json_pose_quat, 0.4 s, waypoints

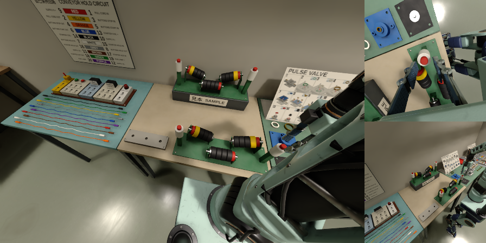R 293 -212 223, -1 0 -100, -99 10 1, 42. Base. Camera -8 150 657, 58 13 -80, 21 -98 0
{"arm": {"position": [0.293, -0.212, 0.223], "rotation": [0.004, 0.671, -0.742, 0.000], "gripper": 0.042}, "base": [0.000, 0.000, 0.000]}

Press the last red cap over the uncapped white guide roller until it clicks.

{"arm": {"position": [0.272, -0.188, 0.281], "rotation": [0.002, 0.670, -0.742, -0.003]}}
